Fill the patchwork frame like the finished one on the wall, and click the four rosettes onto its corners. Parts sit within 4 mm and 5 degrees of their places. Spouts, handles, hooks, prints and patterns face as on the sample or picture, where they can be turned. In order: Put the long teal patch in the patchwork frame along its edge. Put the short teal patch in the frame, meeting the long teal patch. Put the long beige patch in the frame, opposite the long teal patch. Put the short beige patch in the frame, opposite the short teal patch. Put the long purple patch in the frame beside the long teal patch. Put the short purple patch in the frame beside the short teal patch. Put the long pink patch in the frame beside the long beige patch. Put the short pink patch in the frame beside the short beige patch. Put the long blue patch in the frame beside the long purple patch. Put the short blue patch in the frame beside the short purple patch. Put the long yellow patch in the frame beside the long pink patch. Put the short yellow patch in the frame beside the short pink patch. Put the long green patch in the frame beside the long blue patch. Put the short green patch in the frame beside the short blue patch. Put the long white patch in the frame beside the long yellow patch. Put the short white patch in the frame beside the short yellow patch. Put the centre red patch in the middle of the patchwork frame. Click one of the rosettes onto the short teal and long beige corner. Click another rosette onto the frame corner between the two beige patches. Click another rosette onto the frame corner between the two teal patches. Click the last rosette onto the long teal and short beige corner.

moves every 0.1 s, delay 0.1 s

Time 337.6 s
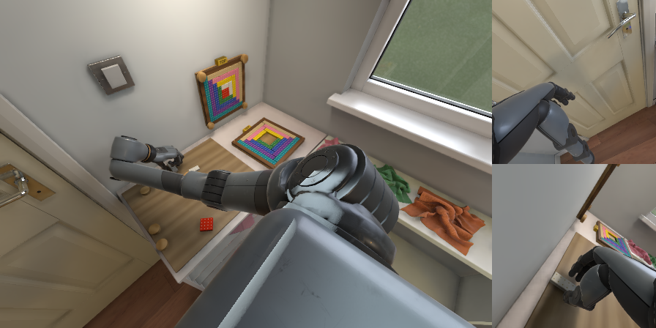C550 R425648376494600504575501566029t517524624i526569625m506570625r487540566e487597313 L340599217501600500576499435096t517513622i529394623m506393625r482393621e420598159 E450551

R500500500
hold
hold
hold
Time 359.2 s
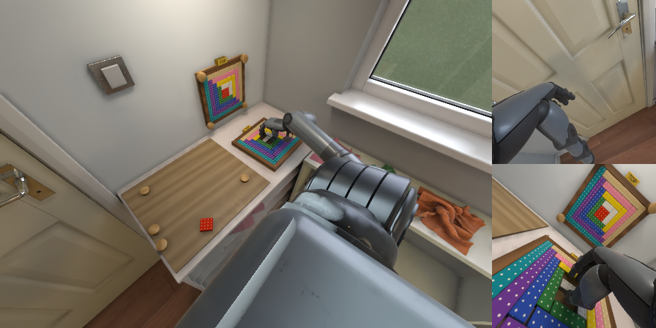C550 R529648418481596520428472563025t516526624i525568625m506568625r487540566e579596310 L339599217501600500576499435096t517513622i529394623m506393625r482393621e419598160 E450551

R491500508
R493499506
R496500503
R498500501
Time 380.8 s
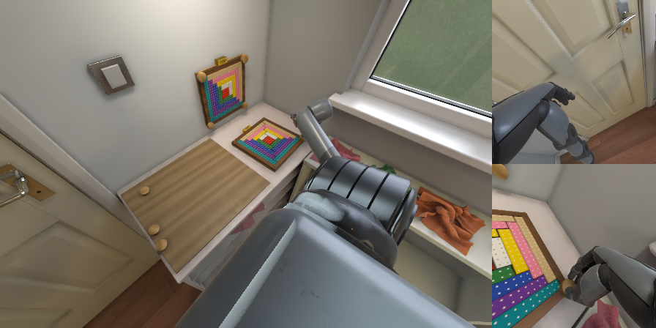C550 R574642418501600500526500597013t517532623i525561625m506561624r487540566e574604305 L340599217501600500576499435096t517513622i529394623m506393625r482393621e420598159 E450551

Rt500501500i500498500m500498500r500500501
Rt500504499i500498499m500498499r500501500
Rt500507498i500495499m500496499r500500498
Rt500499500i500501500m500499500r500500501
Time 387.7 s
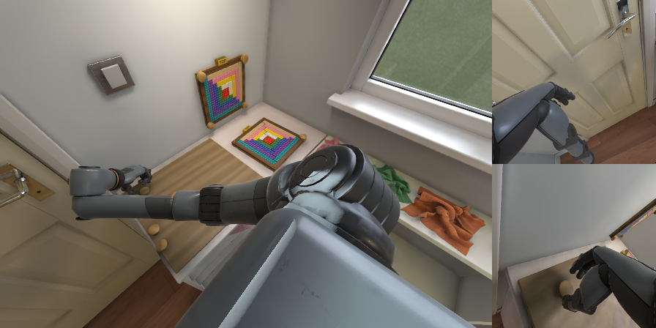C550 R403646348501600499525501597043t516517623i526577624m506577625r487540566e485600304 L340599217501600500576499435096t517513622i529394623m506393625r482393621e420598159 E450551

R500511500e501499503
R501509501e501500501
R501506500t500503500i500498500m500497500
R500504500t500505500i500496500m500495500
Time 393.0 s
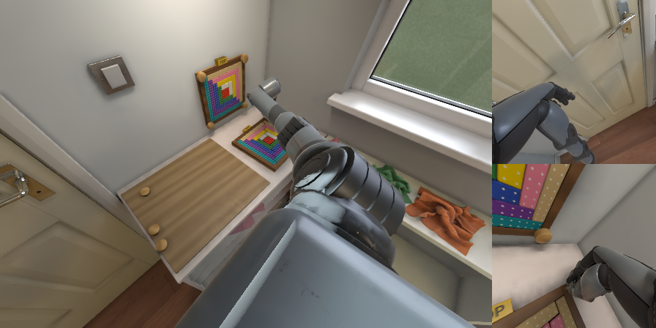C550 R530642458501600501513499599000t517541623i524552625m506551624r487541561e538583345 L340599217501600500576499435096t517513622i529394623m506393625r482393621e420598159 E450551

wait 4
Rt501504499i500497499
R497498497
R492494492
R483493485t500503499
R474494476499501500500
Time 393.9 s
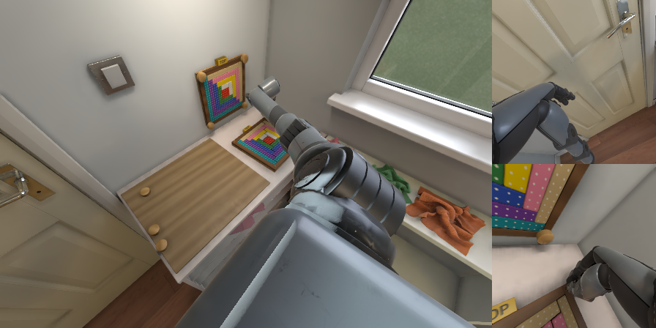C550 R527641455501600501513499599000t517541623i524552625m506551624r487541561e542586342 L340599217501600500576499435096t517513622i529394623m506393625r482393621e420598159 E450551

R466496468t500501500i500499500m500501501e517518485
R462497465500501501500t500491501i501509501m500510502r500499502
R461498464500502500500t500480501i502520501m500521502r500499505
R460500463t501477500i502523499m500523500r500499505
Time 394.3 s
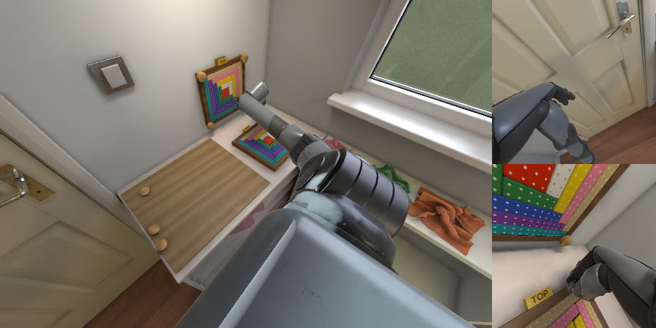C550 R514639444501600501514499599000t516540623i524554625m506553625r487541561e547592337 L340599217501600500576499435096t517513622i529394623m506393625r482393621e420598159 E450551

R459501463499501500500i502518499m500516499
R459500463i501508499m500508499
R460500464499501500500
R460500464
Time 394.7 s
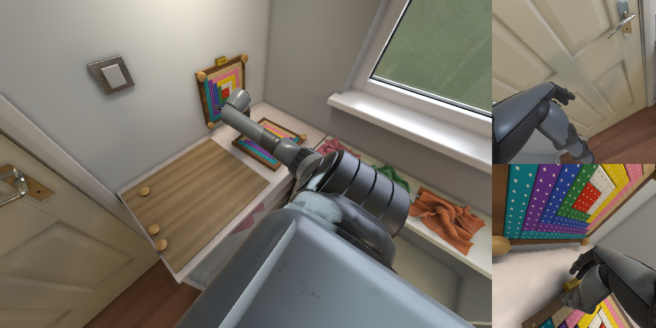C550 R495639427501600501516499599042t517518623i526576625m506576624r487540566e544601330 L340599217501600500576499435096t517513622i529394623m506393625r482393621e420598159 E450551

R460499464499501500500e487509493
R460500464e486508493
R460500464500501501500e483508492
R460500464e480508492
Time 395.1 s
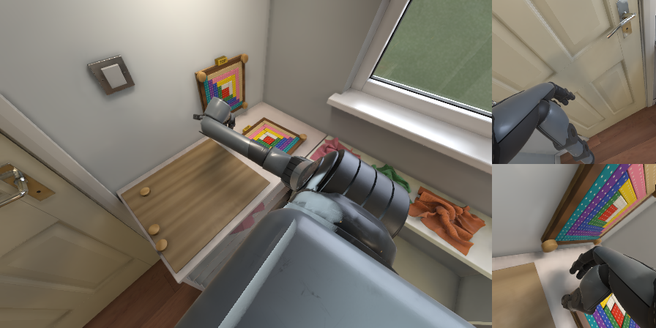C550 R479639413501600500518500598043t517517623i526576625m506576625r487540566e540604327 L340599217501600500576499435096t517513622i529394623m506393625r482393621e420598159 E450551

R460499464499501500500e478507493
R461499464e476506493
R461499464500501500500e475505492
R461500463500502500500e474504491
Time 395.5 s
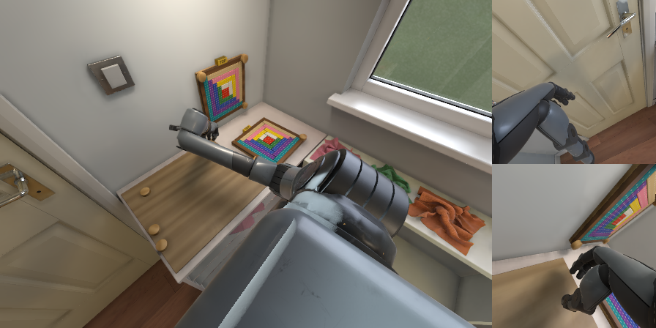C550 R461638398501600500519500598043t517517623i526576625m506576625r487540566e530607324 L340599217501600500576499435096t517513622i529394623m506393625r482393621e420598159 E450551

R461500464
R461500464
R460499464500501500500
R461499464
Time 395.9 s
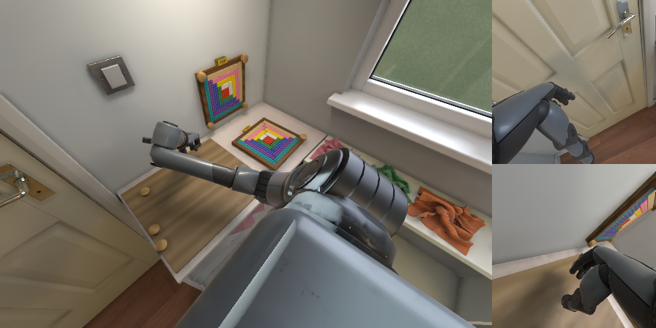C550 R442639380501600500522500598043t517517623i526576625m506576625r487540566e515609319 L340599217501600500576499435096t517513622i529394623m506393625r482393621e420598159 E450551

R461499464500501500500
R461500464e468494489
R460500464499501500500e468492489
R461501464e467490486
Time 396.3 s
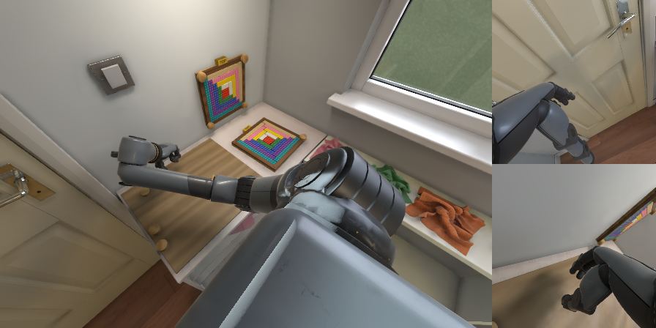C550 R426639367501600500523500597043t517517623i526576625m506576625r487540566e505607315 L340599217501600500576499435096t517513622i529394623m506393625r482393621e420598159 E450551

R462502465500501501500e468489484
R465504468
R472507474500501500500
R482510483500501500500
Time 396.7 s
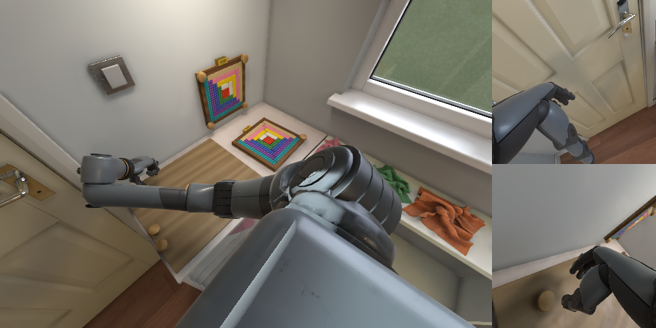C550 R408640351501600499525500597043t517517623i526576625m506576625r487540566e488601307 L340599217501600500576499435096t517513622i529394623m506393625r482393621e420598159 E450551

R491510492
R497506498
hold
R501501500
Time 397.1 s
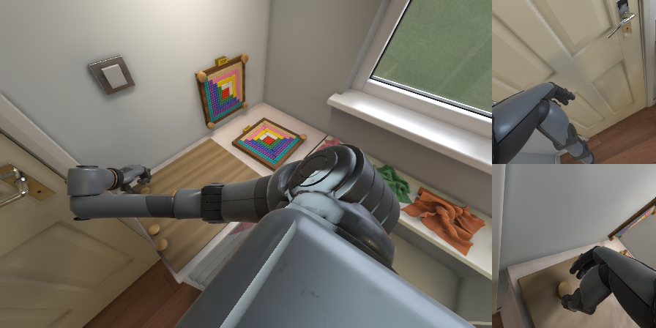C550 R404644347501600499526500597043t517517623i526576625m506576625r487540566e486600305 L340599217501600500576499435096t517513622i529394623m506393625r482393621e420598159 E450551

hold
hold
hold
hold
R500506500
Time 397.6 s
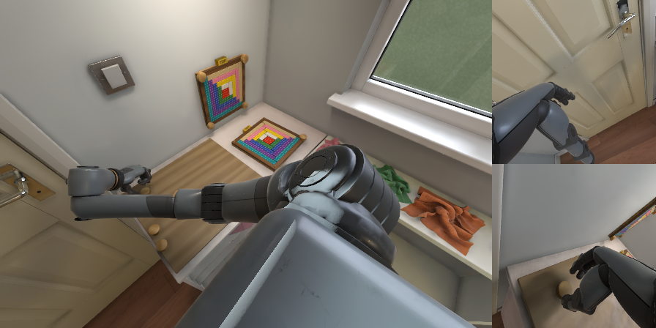C550 R404644347501600499526500597043t517517623i526576625m506576625r487540566e486600305 L340599217501600500576499435096t517513622i529394623m506393625r482393621e420598159 E450551

R499512499
R500514499
R500513500
R500510500
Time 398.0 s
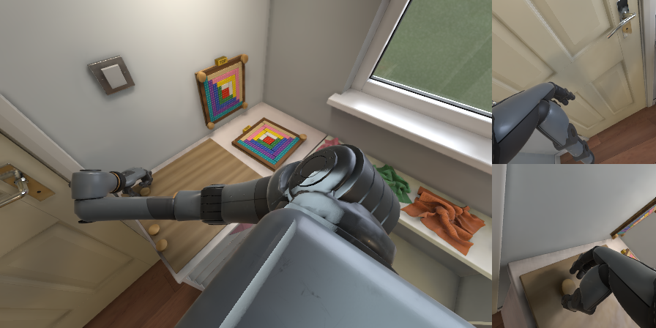C550 R404649347501600499525500597043t517517623i526576625m506576625r487540566e486601304 L340599217501600500576499435096t517513622i529394623m506393625r482393621e420598159 E450551

R500506500t500503500i500497500m500497500
R500503500t500505500i500495500m500495500
R501502500t500505500
Rt500504500i500495500m500495500
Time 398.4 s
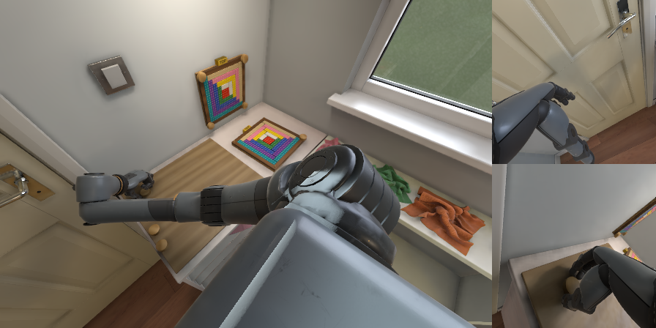C550 R404651347501600499525501597036t517520623i526573625m506573625r487540566e486601304 L340599217501600500576499435096t517513622i529394623m506393625r482393621e420598159 E450551

Rt500503500i500495500m500495500
Rt500503500i500495500m500495500
Rt499499500i500495500m500501500
Rt500503499i500499499m500498499
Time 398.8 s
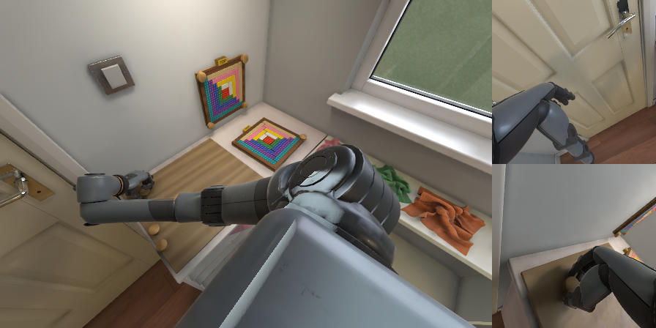C550 R404651347501600499525501597030t517522624i525568625m506569625r487540566e486601304 L340599217501600500576499435096t517513622i529394623m506393625r482393621e420598159 E450551

Rt501512498i500496499m500495498r500500498
Rt502520496i499493498m500491497r500500497
Rt501515497i500494499m500493498
Rt501514497i499492498m500492498r500500497
